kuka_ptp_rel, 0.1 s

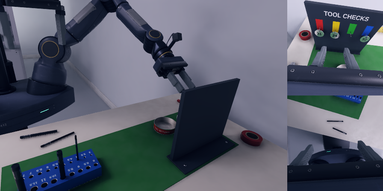R joints 92 -43 102 83 22 91 12, 378 -8 1134, 0 0 -100, 0 -100 0, 110. L joints 40 32 33 93 29 8 -74, 652 301 1008, 82 -27 -51, -31 -95 2, 43. Torso joints 488. Camera 840 -217 1211, -51 75 -42, 81 59 7

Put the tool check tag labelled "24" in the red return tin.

L: PTP_REL {A1 2.96, A2 4.34, A3 5.15, A4 -1.40, A5 -1.64, A6 -1.34, A7 -3.01}
